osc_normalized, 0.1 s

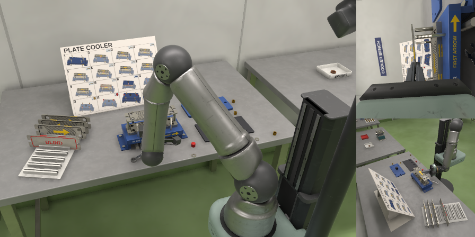R 199 -490 115, -26 -97 0, 0 0 -100, 2. Camera 461 558 856, -27 -77 -57, -95 32 2

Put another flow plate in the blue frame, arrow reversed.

[-0.001, -0.003, -0.015, 0.000, 0.000, 0.000, 1.00]
